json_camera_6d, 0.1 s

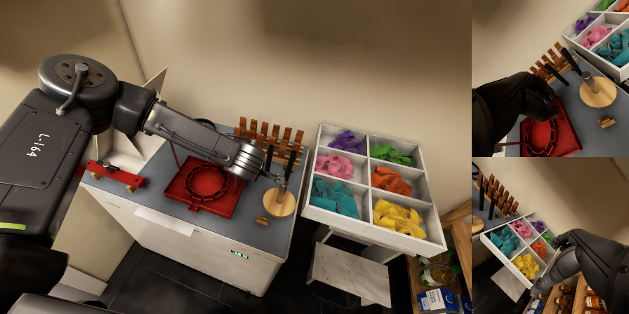R 459 48 363, 0 66 75, 18 -74 65, 81, tips 13 -10 103, 18 89 104, 3 90 105, -11 90 102, -24 88 86. L 58 56 622, 0 66 75, -29 72 -63, 10, tips 13 -30 103, 20 -51 104, 5 -52 104, -8 -34 55, -18 -33 50. Base. Head 11 49. Camera 723, 0 -66 -75
{"right": {"position": [0.459, 0.048, 0.363], "rotation": [-0.983, -0.139, 0.120, 0.184, -0.740, 0.647], "gripper": 0.081, "thumb": [0.013, -0.010, 0.103], "index": [0.018, 0.089, 0.104], "middle": [0.003, 0.090, 0.105], "ring": [-0.011, 0.090, 0.102], "little": [-0.024, 0.088, 0.086]}, "left": {"position": [0.058, 0.056, 0.622], "rotation": [0.957, 0.219, -0.192, -0.291, 0.719, -0.631], "gripper": 0.010, "thumb": [0.013, -0.030, 0.103], "index": [0.020, -0.051, 0.104], "middle": [0.005, -0.052, 0.104], "ring": [-0.008, -0.034, 0.055], "little": [-0.018, -0.033, 0.050]}, "base": [0.000, 0.000, 0.000], "head": [0.184, 0.852]}

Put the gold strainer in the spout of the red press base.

{"right": {"position": [0.459, 0.048, 0.362], "rotation": [-0.983, -0.139, 0.120, 0.184, -0.740, 0.647], "gripper": 0.081, "thumb": [0.013, -0.010, 0.103], "index": [0.018, 0.089, 0.104], "middle": [0.003, 0.090, 0.105], "ring": [-0.011, 0.090, 0.102], "little": [-0.024, 0.088, 0.086]}, "left": {"position": [0.072, 0.104, 0.648], "rotation": [0.949, 0.238, -0.208, -0.316, 0.713, -0.626], "gripper": 0.018, "thumb": [0.012, -0.024, 0.105], "index": [0.020, -0.055, 0.105], "middle": [0.005, -0.054, 0.106], "ring": [-0.008, -0.034, 0.055], "little": [-0.018, -0.033, 0.050]}, "base": [0.000, 0.000, 0.000], "head": [0.182, 0.852]}
